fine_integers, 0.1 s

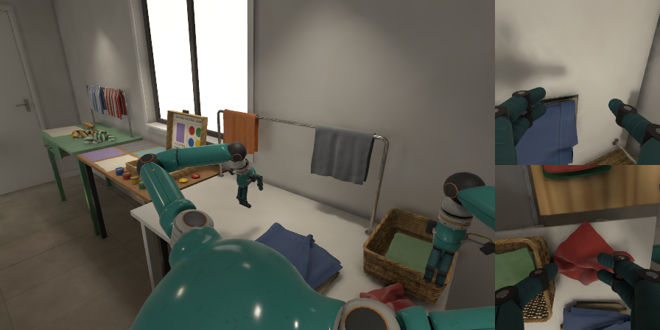R 441 -289 202, 4 0 -100, -100 6 -4, 49, tips 0 -34 145, 12 33 146, -12 33 147. L 482 343 182, 42 1 -91, 91 0 42, 79, tips 0 49 145, 12 -48 146, -12 -48 146. Base. Camera -268 -280 695, 70 61 -36, 66 -75 0
44131,-28899,20189,-21377,22649,-453,4950,0,-3378,14550,1152,3299,14646,-1152,3264,14659,48243,34261,18203,19858,19832,4441,7949,0,4882,14544,1151,-4782,14638,-1152,-4772,14634,0,0,0

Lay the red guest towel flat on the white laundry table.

43930,-28904,19789,-20377,23570,-471,4950,0,-3394,14549,1151,3313,14643,-1152,3260,14654,48250,34256,18212,19857,19830,4442,8047,0,4951,14544,1152,-4818,14638,-1151,-4809,14633,-11,17,0
